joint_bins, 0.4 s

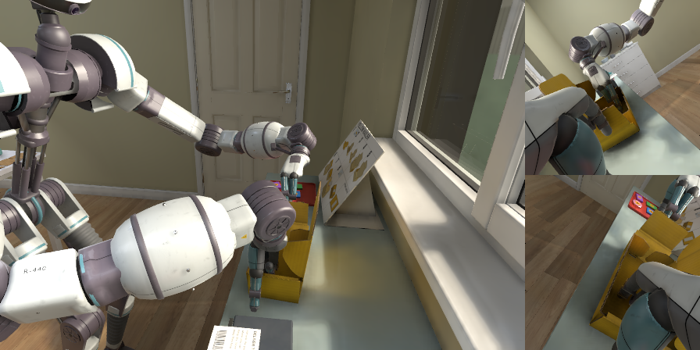R joints 78 37 -56 91 80 -81 -49, 713 -132 831, 1 -20 -98, -3 98 -20, 86, tips 22 -14 152, 21 132 152, 8 54 93. L joints 60 41 -28 91 100 -76 -63, 707 186 878, 3 -34 -94, -8 94 -34, 47, tips 21 -12 153, 21 -104 154, 8 -55 93. Torso joints 450. Base. Camera 858 -682 1346, -24 89 -39, 96 27 1

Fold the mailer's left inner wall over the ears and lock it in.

128 128 128 128 128 128 128 190 128 128 128 128 128 128 128 128 128 143 121 109 138 105 130 155 101 128 128 128 128 128 128 128 128 128 128 128 128 128
